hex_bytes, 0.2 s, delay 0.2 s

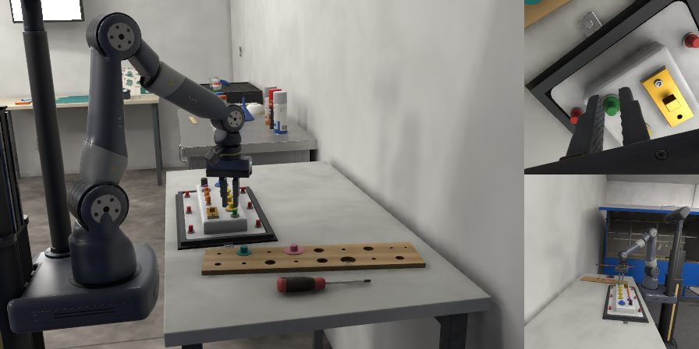R -94 434 1337, -1 100 0, -99 -1 15, 18. Base. Camera 531, -1 26 97, 100 3 0

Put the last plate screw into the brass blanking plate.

88267A81F80581A627D2E800800800
